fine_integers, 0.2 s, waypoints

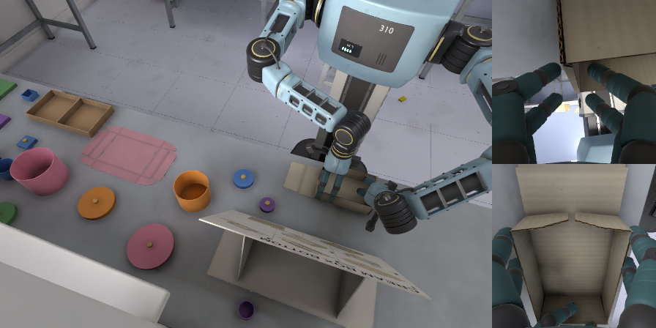R 417 88 45, 0 0 -100, -97 -25 0, 109, tips 19 -65 131, 19 60 132, -19 59 132, -19 -66 131. L 380 216 51, -69 -18 -70, 15 -98 10, 25, tips 19 21 131, 19 -20 131, -19 -21 131, -19 21 131. Base. Camera 930 138 781, -46 -32 -82, -56 83 -1
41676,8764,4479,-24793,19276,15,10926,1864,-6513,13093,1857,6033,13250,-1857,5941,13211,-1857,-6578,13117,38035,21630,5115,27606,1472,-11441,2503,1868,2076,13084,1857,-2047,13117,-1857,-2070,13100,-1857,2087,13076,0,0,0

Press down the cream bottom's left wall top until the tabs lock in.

41678,8759,4407,-24792,19276,5,9442,1865,-5442,13391,1857,4437,13585,-1857,4070,13551,-1857,-4725,13591,38014,21715,5137,27571,1478,-11556,2509,1868,2139,13087,1857,-2018,13074,-1857,-2039,13115,-1857,2157,13060,6,-7,-4
